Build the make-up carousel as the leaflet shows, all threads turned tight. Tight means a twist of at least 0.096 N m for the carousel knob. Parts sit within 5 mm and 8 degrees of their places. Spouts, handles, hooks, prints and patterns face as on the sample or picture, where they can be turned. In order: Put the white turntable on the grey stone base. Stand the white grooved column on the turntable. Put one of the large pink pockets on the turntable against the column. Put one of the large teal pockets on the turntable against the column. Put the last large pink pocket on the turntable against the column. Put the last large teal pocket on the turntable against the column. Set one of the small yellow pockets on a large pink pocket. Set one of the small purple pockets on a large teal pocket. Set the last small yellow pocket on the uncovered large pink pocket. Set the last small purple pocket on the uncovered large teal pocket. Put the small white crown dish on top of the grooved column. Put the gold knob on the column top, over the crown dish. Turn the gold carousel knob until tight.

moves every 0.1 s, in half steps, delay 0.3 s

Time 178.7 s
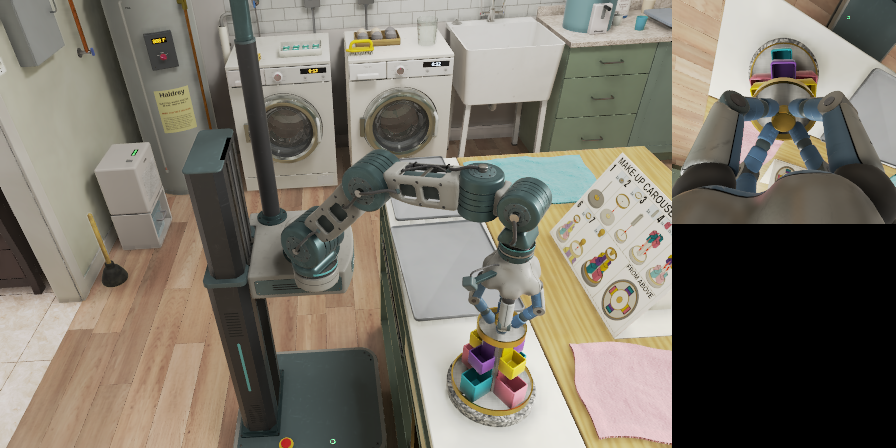C536 R571687424500600500539500592025t500478657i521500657m500522657r477500656e513632465

R502500498498606500500
R502500498498606500500
R500500498500606500500
R500500498500606500500
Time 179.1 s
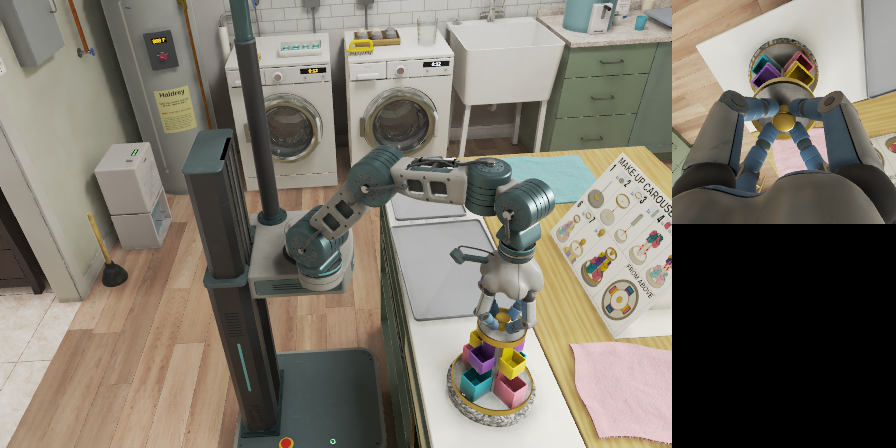C536 R571687424500600500593500537025t500478657i521500657m500522657r477500656e515632467

R500500498498606500500
R500500498498606502500
R500500498500606500500
R500500498500606500500
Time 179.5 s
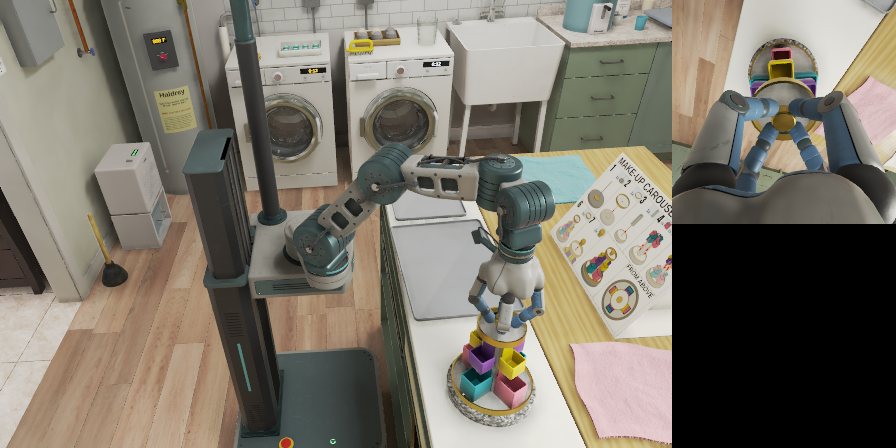C536 R571687424500600501591500460025t500478657i521500657m500522657r477500656e520632469

R498500498500606500500
R500500498500608502500
R498500498500606502500
R498500500498606500500
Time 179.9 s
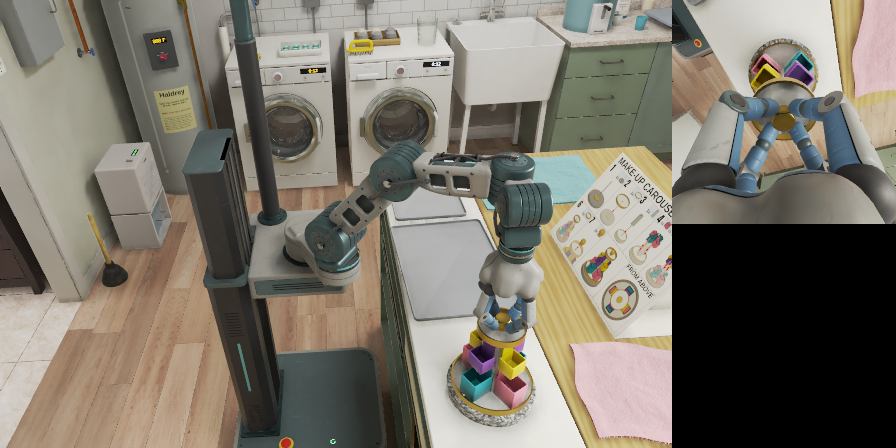C536 R571687424500600501535500406025t500478657i521500657m500522657r477500656e526631471

R498500500498606500500i488499495m500485493r510499496
R500500500500606500500
R500500500500606500500
R500500500500606500500t500506497i491499496m500488494r508499496
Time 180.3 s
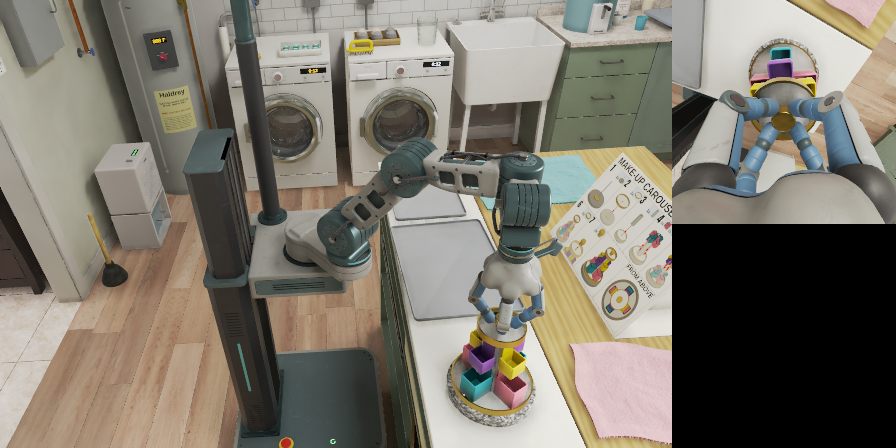C536 R571687424500600500458500409025t500478657i521500657m500522657r477500656e531631474

R500500500500606500500t500502499i496500499m500495498r503500499
R500500500500596500500t500499500i501500500m500501500r499500500
R500500500500526500500t500497500i503500500m500503500r497500500
R500500500500442500500t500496500i504500500m500504500r496500500
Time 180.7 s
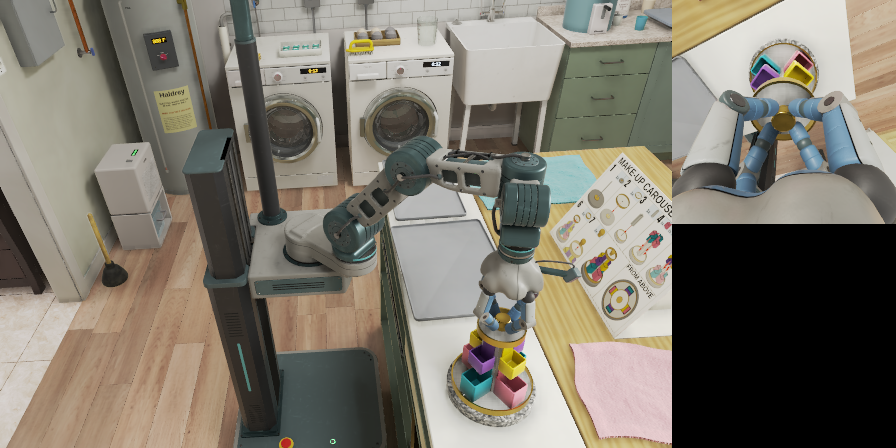C536 R571687424500600500406500467025t500478656i521500657m500522657r477500656e534631475

R500500500500398500500
R500500500500388500500t500498500i504500500m500503500r499500500e488498493
R500500500500388500500t500498500m500502500r499500500
R498500500500388500500t500498501i503500500m500502500r499500501
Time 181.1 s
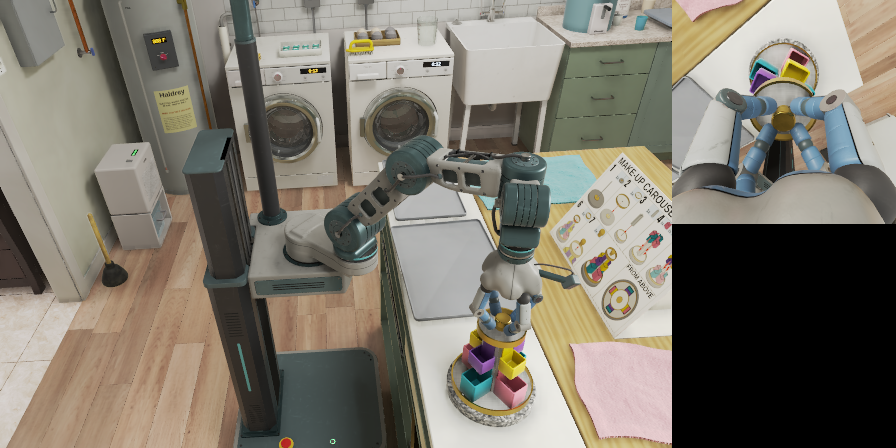C536 R571688424500600500406500466032t500474657i525500657m500526657r474500657e534631476

R500500500500388500500
R502500500500388500500
R500500500500390500500r499500500e477498486
R498500500500390500500
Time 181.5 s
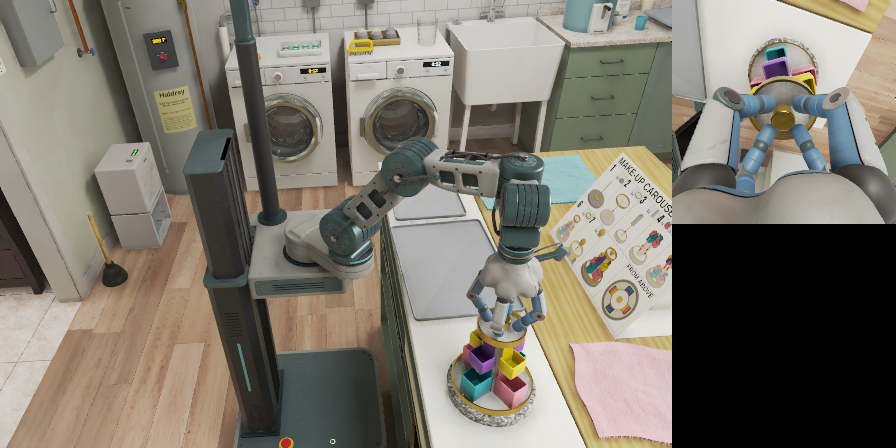C536 R571687424500600500462500407037t500472657i528500657m500528657r472500657e532631474

R498500500502388500500
R500498500502388500500
R502498502500390500500
R500498500500390500500
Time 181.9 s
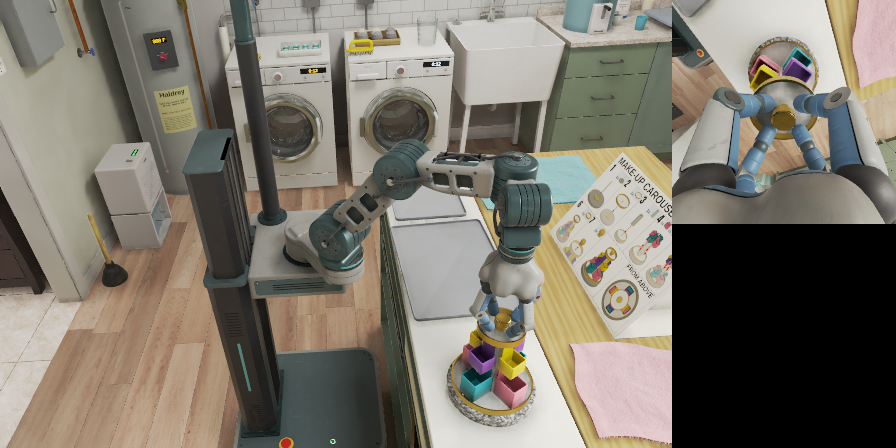C536 R571688423500600500543500410038t500471658i529500657m500529657r471500657e528631472

R500498500500390500500
R500500500500390498500
R500498500500390498500
R498498498502390500500
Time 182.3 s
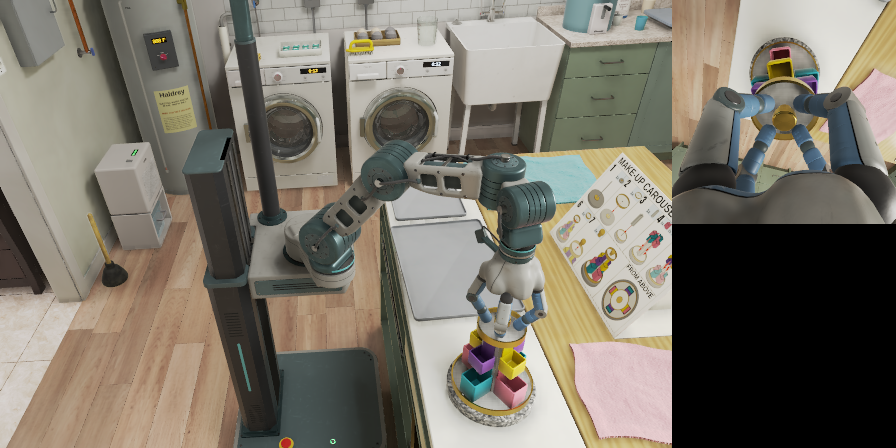C536 R571688424499600500596501472038t500471658i529500657m500529657r471500657e522631470

R504496500500390500500
R502498500500390500500
R498496498500390498500e481510479
R500496498500390500500
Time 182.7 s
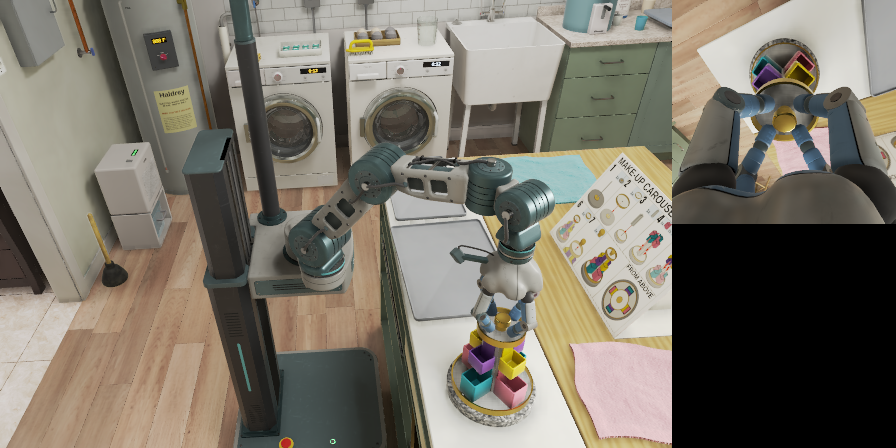C536 R571688424499600500580501560038t500471658i529500657m500529657r471500657e515630468

R500498498500392500500
R500504500500390500500
R502504504500390500500
R498500500500390500500t500505500i496500500m500496500r504500500
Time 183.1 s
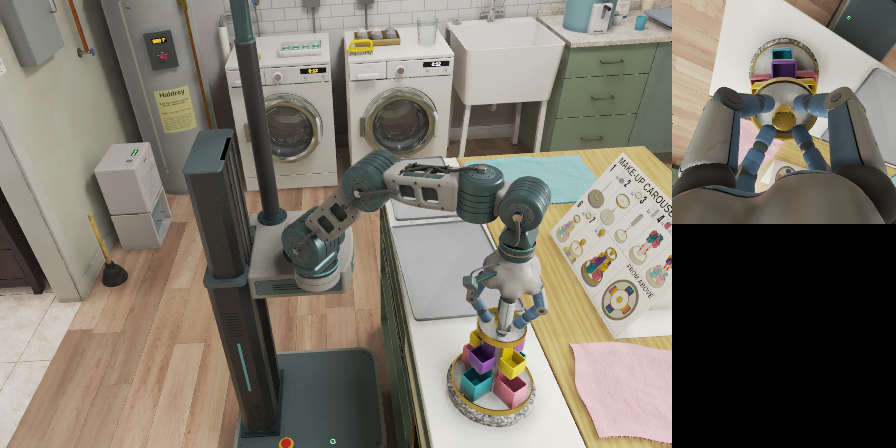C536 R571687423500600500520500598038t500471658i529500657m500529657r471500657e512632464

R498500498502390500500i495500500r505500500
R502502502502396500500t500506500m500496500
R502502502500432500500t500506500i495500500m500496500r505500500
R498500498500474500500t500506500i495500500m500496500r505500500
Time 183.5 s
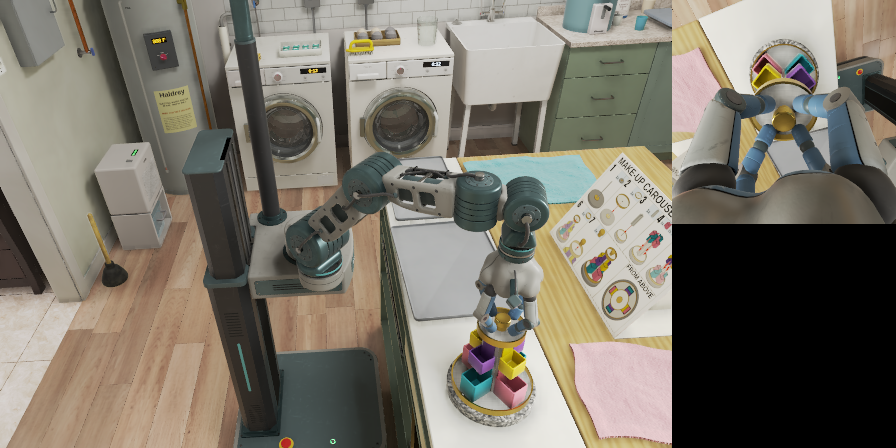C536 R571687423500600499441500581034t500474658i527500657m500527657r473500657e513632462

Rt500500499i501500500m500501500r505500500
Rt500504498i497500498m500496498r505500498
Rt500508496i491500495m500490495r509500495
R498500500500514500500i489500496
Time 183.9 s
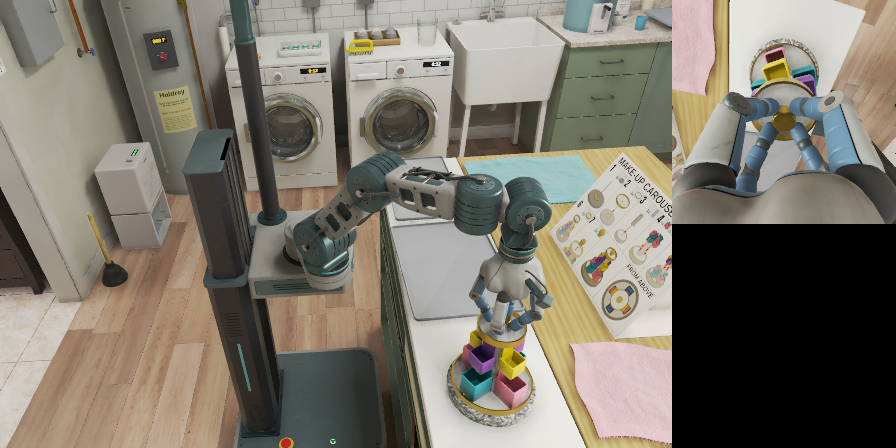C536 R571687424500600500413500550027t500478659i523500658m500524658r477500658e515632462

R498500500500532500500i490500496m500490496r510500495
R498498500500562500500i491500497r509500496
R500498500500588500500t500508497i491500496m500489496r511500495
R500500500500600500500t500509496i489500495m500488495r512500494
